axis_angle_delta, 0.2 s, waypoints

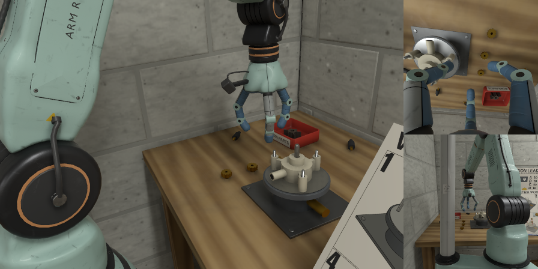R 364 213 133, 1 -1 -100, 23 97 -1, 72, tips 0 -44 146, 38 22 146, -38 22 147. Base. Camera 119 -375 421, 16 89 -42, 97 -21 -9

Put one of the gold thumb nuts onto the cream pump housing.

position: -1.0 3.1 -4.0; rotation: 0.03 0.01 1.00 13.5; gripper: 7.3; thumb: 0.0 -0.1 0.0; index: 0.0 0.0 0.0; middle: 0.0 0.0 0.0
base: 0.0 0.0 0.0
